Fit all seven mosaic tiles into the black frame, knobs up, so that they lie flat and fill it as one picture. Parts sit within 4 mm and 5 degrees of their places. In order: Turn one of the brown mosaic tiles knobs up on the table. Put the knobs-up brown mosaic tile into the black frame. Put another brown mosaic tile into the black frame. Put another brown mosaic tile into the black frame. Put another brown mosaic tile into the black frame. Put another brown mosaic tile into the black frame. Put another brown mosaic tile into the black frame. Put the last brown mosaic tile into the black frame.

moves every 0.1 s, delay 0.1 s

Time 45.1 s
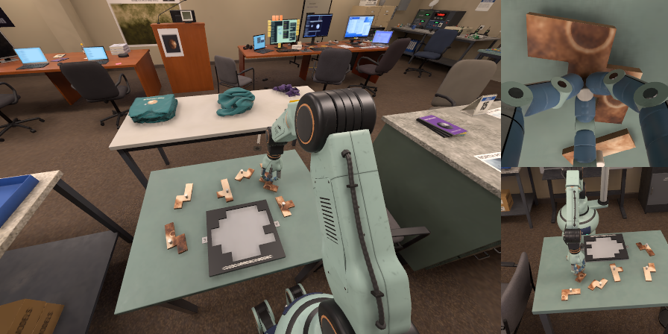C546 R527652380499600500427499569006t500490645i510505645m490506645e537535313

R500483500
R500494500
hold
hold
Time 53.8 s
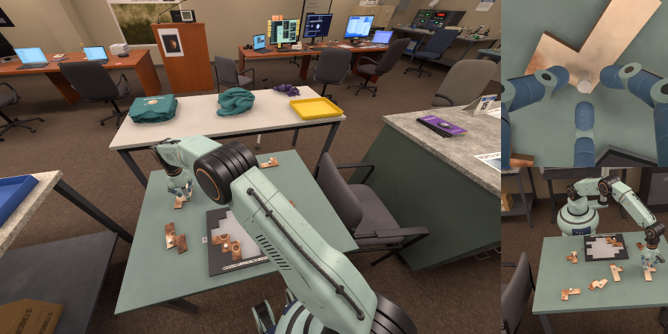C546 R430653359500600500599500514028t500478646i519511646m481511646e490559304

Rt500499501i501500501m499500501
Rt500499501
Rt500503501i499499502m501499502
Rt500505500i497498500m504498500
Rt500505500i495498500
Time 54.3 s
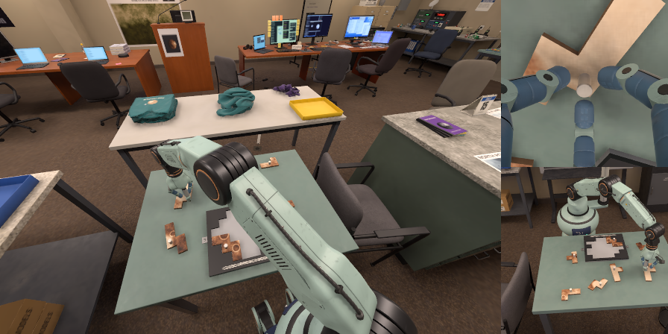C546 R429654359500600500599500514027t500479647i518510647m481510647e489560305

Rt500505500i495497500m505497500
Rt500505500i496498500m504498500
Rt500505500i495497500m504498500
Rt500505500i495497500m505497500
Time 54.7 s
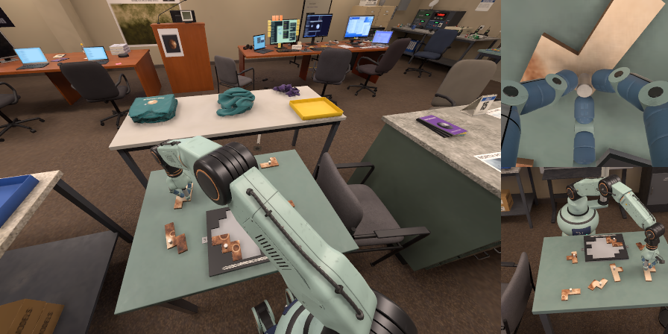C546 R429654359500600500599500514013t500486647i513507647m487507647e489560305

Rt500501499i499499499m501499499
Rt500508496i490494494m510494494
Rt500515491i481489487m519489487
R500499500t500519489i476487483m524487483
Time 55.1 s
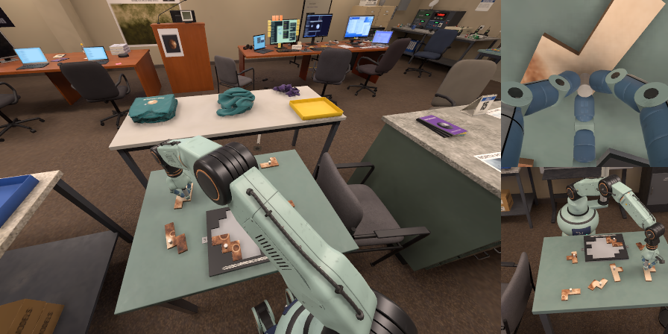C546 R429654359500600500599500514010t500488647i511506647m489506647e489560305

R500493500m522487484
R500486500
R500478500m521488485
R500474500
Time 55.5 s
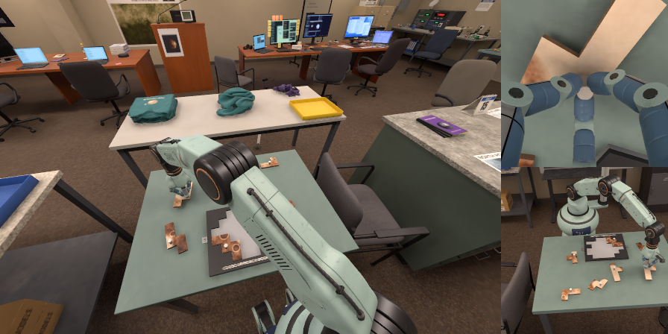C546 R429651359500600500599500514006t500489646i510506646m490505645e490559304

R500482500
R500494500
hold
hold
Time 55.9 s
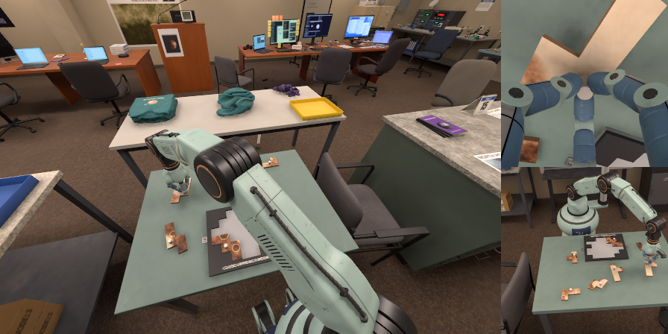C546 R430644359500600500599500514006t500489646i510506646m490505645e491556303

R510496496500486500500
R520492493500471500500
R524490492500466500500
R525492491500465500500
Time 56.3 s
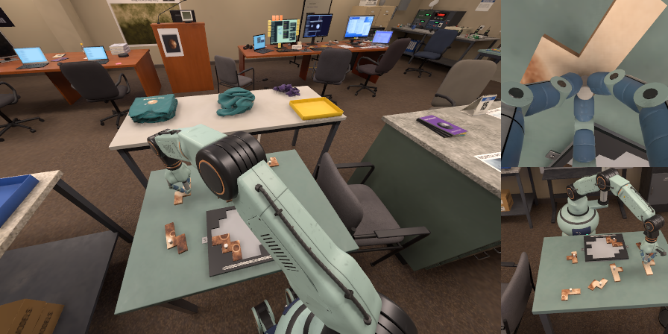C546 R434643357500600500594500535006t500489646i510506646m490505645e494551302

R525495491500465499500
R525496491500465499500
R525497491499465499500
R525498491499465499500
